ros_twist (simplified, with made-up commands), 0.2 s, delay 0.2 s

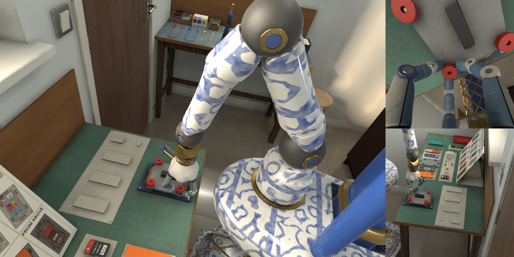R 336 65 48, 1 -1 -100, -78 -63 0, 25, tips 0 -20 146, 17 11 146, -19 9 147. Base. Camera 213 526 737, 18 -72 -66, -93 -35 13

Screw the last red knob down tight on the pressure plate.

twist: {linear: {x: 0.000, y: 0.000, z: 0.000}, angular: {x: -0.01, y: 0.00, z: 1.98}}
gripper: {position: 0.032}
thumb: {thumb_x: 0.000, thumb_y: 0.000, thumb_z: 0.000}
index: {index_x: 0.007, index_y: 0.002, index_z: 0.000}
middle: {middle_x: 0.000, middle_y: 0.000, middle_z: 0.000}
cmd_vel: {linear: {x: 0.000, y: 0.000}, angular: {z: 0.00}}
